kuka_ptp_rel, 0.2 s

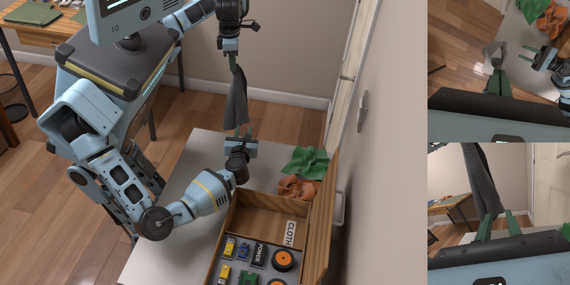R joints 64 23 -62 94 125 -41 -78, 428 100 164, -13 99 -5, 99 13 0, 30. L joints 137 49 -83 127 113 -100 94, 360 195 354, 9 1 -100, 23 -97 1, 2. Torso joints 437. Base. Camera 643 -932 1096, -22 69 -69, 96 29 -2

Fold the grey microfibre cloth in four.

R: PTP_REL {A1 -0.08, A2 0.06, A3 -0.75, A4 0.73, A5 -1.25, A6 1.73, A7 0.93}
R: GRIP(29.7)
L: PTP_REL {A1 0.45, A2 0.11, A3 -0.45, A4 0.10, A5 0.14, A6 -0.12, A7 4.79}
L: GRIP(0.0)
